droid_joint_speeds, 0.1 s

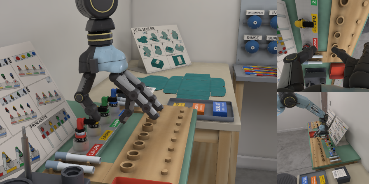R joints 28 56 34 84 -33 54 -142, 807 -77 97, -7 3 -100, -93 37 7, 49, tips 0 -33 175, 30 125 157, 0 39 178, -30 124 157. Torso joints 602. Camera 846 691 375, -14 -95 -28, -99 15 0

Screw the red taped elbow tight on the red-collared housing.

[-0.01, -0.11, 0.05, 0.00, 0.06, 0.11, 0.01, 0.66, 0.000, -0.037, 0.007, 0.000, 0.000, 0.000, 0.000, 0.000, 0.000, 0.000, 0.000, 0.000, 0.000]
